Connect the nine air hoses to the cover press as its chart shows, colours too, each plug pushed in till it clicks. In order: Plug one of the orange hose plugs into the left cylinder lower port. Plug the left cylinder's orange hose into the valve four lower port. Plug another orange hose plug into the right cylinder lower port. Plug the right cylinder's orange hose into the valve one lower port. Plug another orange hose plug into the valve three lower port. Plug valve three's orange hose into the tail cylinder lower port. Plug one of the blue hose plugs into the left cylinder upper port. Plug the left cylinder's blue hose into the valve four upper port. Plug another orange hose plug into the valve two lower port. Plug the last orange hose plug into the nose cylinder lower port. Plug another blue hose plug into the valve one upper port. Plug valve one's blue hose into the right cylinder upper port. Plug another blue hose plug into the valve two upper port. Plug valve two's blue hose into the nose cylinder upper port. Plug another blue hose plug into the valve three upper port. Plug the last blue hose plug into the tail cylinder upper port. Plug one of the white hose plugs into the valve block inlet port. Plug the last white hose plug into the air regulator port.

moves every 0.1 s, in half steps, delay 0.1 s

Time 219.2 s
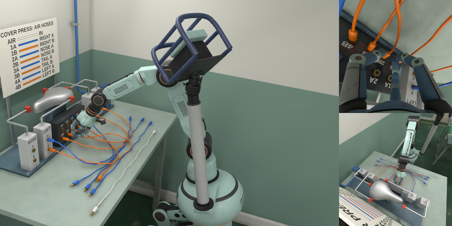C527 R406719593450587504491500400018t500467647i508504647m493504647e514625581

R545484451503466496500
R541488450501464496500
R539492448501464496500
R539496446501464496500
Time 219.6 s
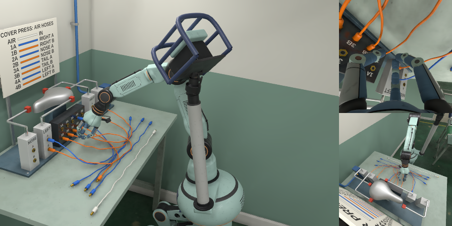C527 R416715583453588494516502401018t500467647i508504647m493504647e523620580

R540500444501464496500
R540500444503464496500
R538502443503464496500
R537504445503466496500
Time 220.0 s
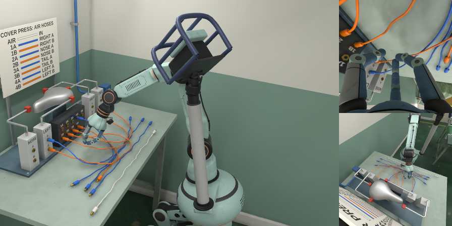C527 R425715570458589483542503409018t500467647i508504647m493504647e528618579

R535506445503466496500
R536506443503464496500
R536508443503464496500
R536510443502464498500
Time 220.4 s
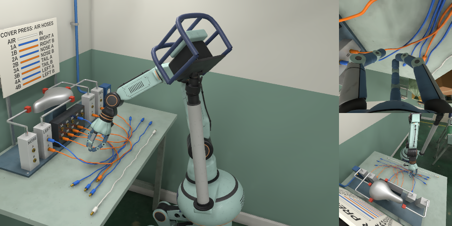C527 R433716558466591475565504424018t500467647i508504647m493504647e531617578

R538512443502464498500
R535514445502466498500
R535518445502466498500
R533520447504466499500
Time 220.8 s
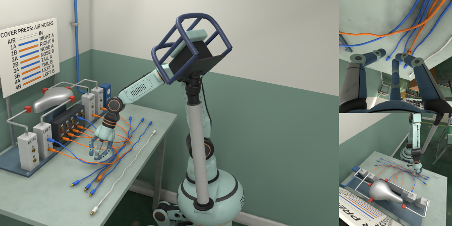C527 R442719545474592470583505444018t500467647i508504647m493504647e532617578

R530518454502470498500
R524516463502476498500
R516514476
R511510484500496500500
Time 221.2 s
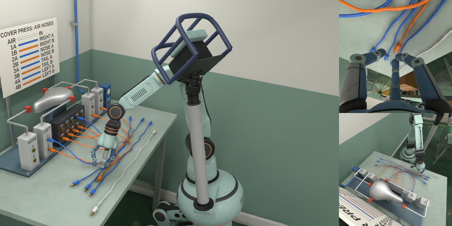C527 R449723535482593467593506464018t500467647i508504647m493504647e530617577

R508506491
R502502498
hold
hold
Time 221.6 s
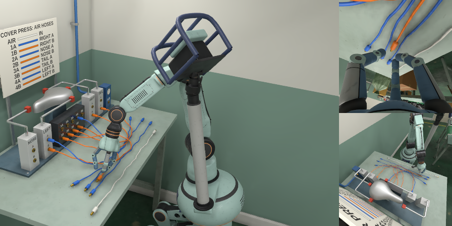C527 R450724533482593467594506465018t500467647i508504647m493504647e530618576

hold
R498516500498506500500
R496530499498510500500
R496538501500508500500
R496538501500506500500
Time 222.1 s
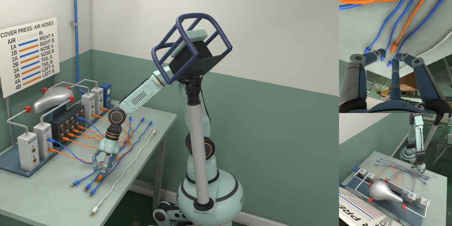C527 R450728533481592467592505462018t500467647i508504647m493504647e528618576

R491526503
R487510504
R489506502
R496510501
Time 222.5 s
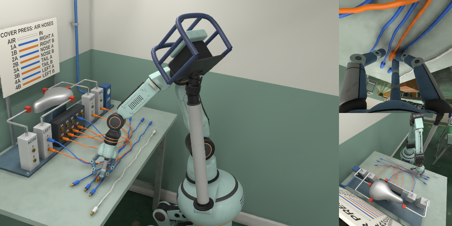C527 R448733533481592467591505460018t500467647i508504647m493504647e524620575

R498514500
R500512500
R500508500
Ri503502502
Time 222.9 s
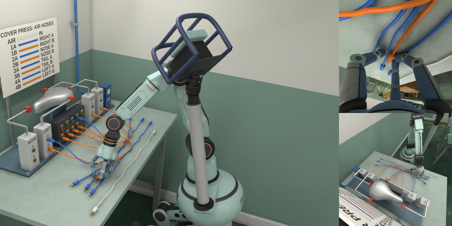C527 R447735534480592467591505459016t500467647i505503645m492504647e522620575

Ri505503504
Ri507503505
Ri510504506
Ri512505507
Ri514505507
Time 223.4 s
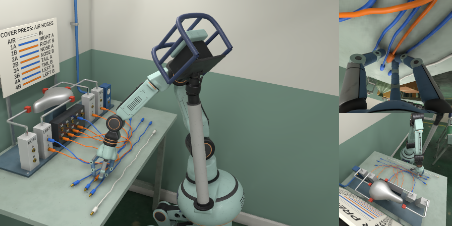C527 R447735534480592467591505459017t500467647i505503646m491504648e522620575

Ri516506507
Rt500506500i499499500m505498499
hold
Rt500506500
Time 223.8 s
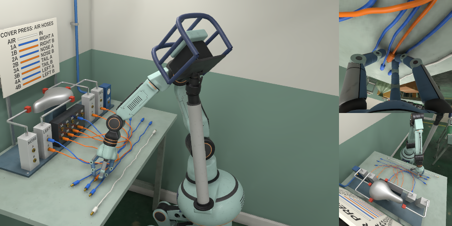C527 R447735534480592467591505459014t500469647i504503646m492504648e522620575

Rt500506500i497498501m508497499
Rt500506500i501501501m509497498
Rt500507500
Rt500508497i494496496m513494493
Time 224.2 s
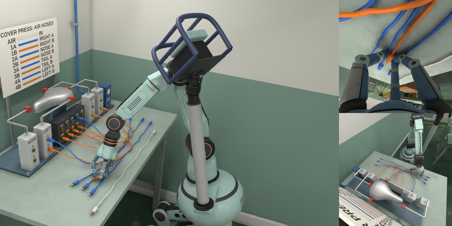C527 R447735534480592467591505459010t500474648i503502647m492503650e522620575

Rt500518492i480489487m526486482
Rt500528485i469482474m536480468
R500508500t500530484i467481469m539479463
hold
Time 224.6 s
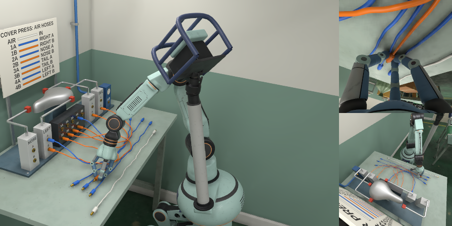C527 R447735533480592467591505459006t500477647i502501646m492502649e522620575

hold
R500494500
R498480500500502498500
R492468501500510500500t500525486i471483472m537481467
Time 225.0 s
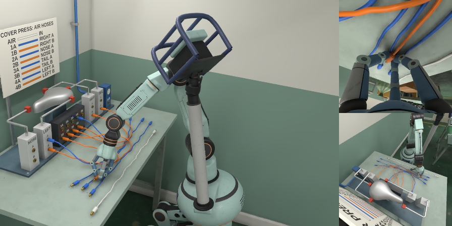C527 R447734534481592467591505459006t500477646i501501646m492502649e522620575

R486464502500520500500t500520490i477486480m532484475
R475460502500530498500
R465454502500536498500
R459454503500536500500
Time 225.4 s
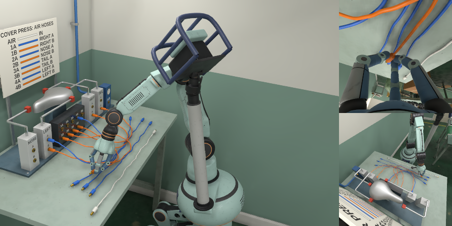C527 R443726534476593471583504444006t500477646i501502646m492502649e526619575

R457458501500536500500
R453464500498538500500
R447468499498538500500
R445472499500538500500
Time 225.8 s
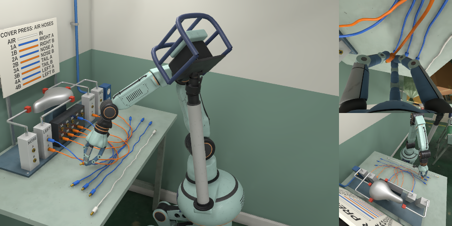C527 R433717534469593478564503423006t500477646i501502646m492502649e526619575

R446476497500538498500
R444480497498536500500
R442486497498538500500
R440490496498538500500
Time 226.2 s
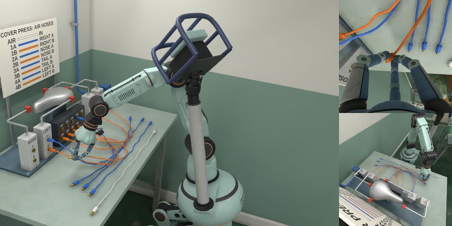C527 R420712534465593487540502408006t500477646i501502646m492502649e519622572

R440494496500536500500
R439500498500536502500
R439506498500538502500
R440512496498538502500
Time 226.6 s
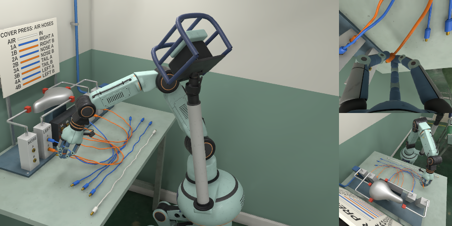C527 R407711533463593496513501401006t500477646i501502646m492502649e509627567

R442516497498538502500
R445524499500536500500t500521489i475485478m533483473
R447530499500536500500t500520490i476485480m532484475
R454534498500536502500
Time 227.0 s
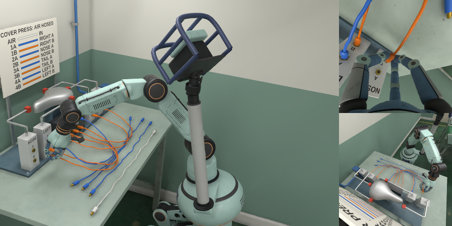C527 R394715533464593506484500401006t500477646i501502646m492502649e497636561

R462536500500530502500
R469536501500520502500
R475534502
R485524504500502500500
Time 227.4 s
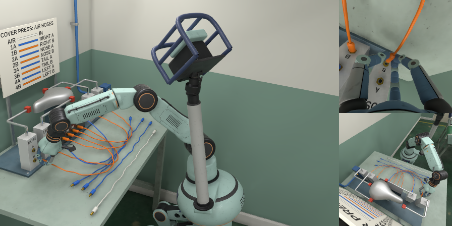C527 R386723533465593513465500406006t500477646i501502646m492502649e488646557

R491516503
hold
R500502500500500502500
hold
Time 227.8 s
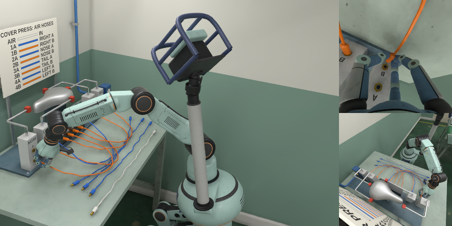C527 R385726534465593513465500406006t500477646i501502646m492502649e486649556

hold
hold
R498490502500490500500
R495484503500480500500
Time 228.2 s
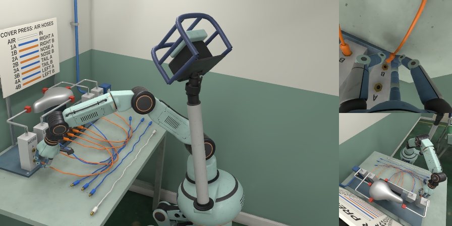C527 R385726534465593512466500406006t500477646i501502646m492502649e486648556

R493488503500486500500
R489498502
R489502502
R489500504
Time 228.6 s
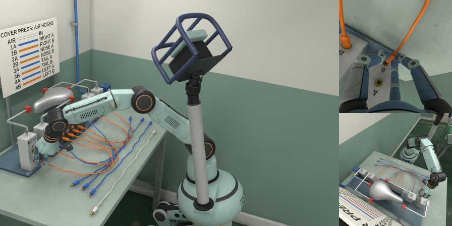C527 R383724534464593510474500404006t500477646i501502646m492502649e486648557

R489500504
R489502502
R487502504
R485502506t500523489i473484476m534483471
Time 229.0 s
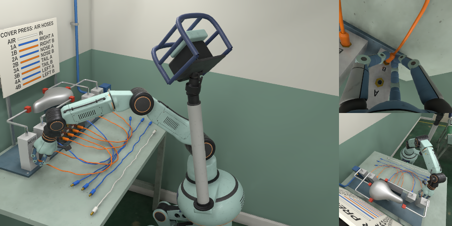C527 R381724535464593510474500404006t500477646i502502646m492502649e484650557

R483502507t500525487i470482472m537481467
R483504505t500528485i468481468m539480463
hold
hold
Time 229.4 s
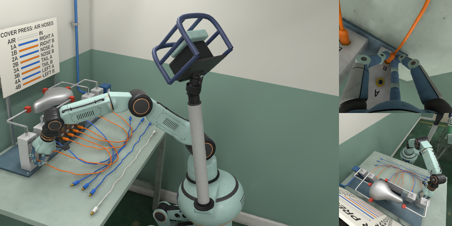C527 R379724535464593510473500404005t500477646i502501646m493501649e483652557

R491502505
R493502503
R493502503
R493502503500498500500m539480464
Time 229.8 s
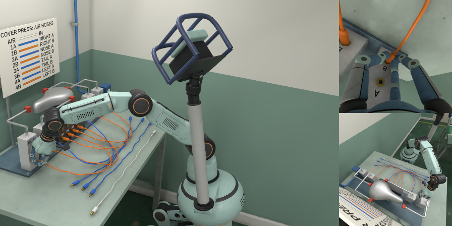C527 R380724535464593510473500404005t500478646i502501646m493502649e483652557

hold
hold
Rt500509495i482489485m525488482
Rt500487499i505503500m498504499
Rt500489498
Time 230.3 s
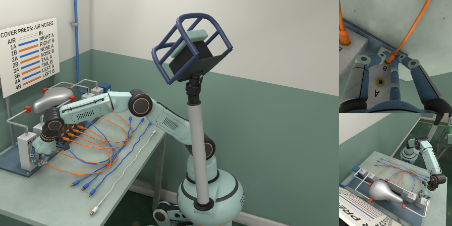C527 R380724535464593509474500404006t500477646i502501646m493502649e483652557

Rt500489498m499503499
Rt500492500m501501498
Rt500498501m502499497
Rt500501502m502499497
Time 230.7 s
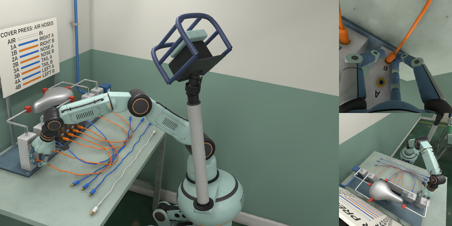C527 R379724535464593509474500403019t500464644i507504647m492505648e483652557

Rt500503502m502499497
hold
Rm500500499
Rt500501500m498501502
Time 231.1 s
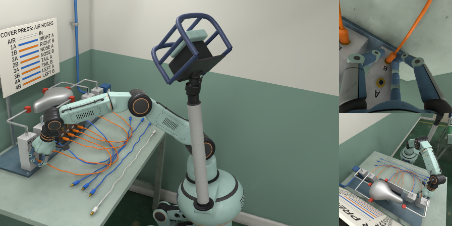C527 R379725535464593509474500403017t500466647i508504647m495503644e483652557

Rm498501504
R500500500500500500500t500505500i495498500m501499502
R506500499502496502500m503498500
R517500495503492507500t500505500m504498499
R523500494502490511500t500505500i497498499
R525500496502488512500t500505500
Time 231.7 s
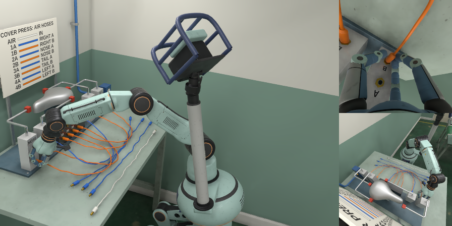C527 R380725535461592509477500403014t500471647i506504648m493503648e485649557

R519500497502486512500t500505500
R511500498502488512500t500505500
R506500501501492508500t500505500
Rt500505500
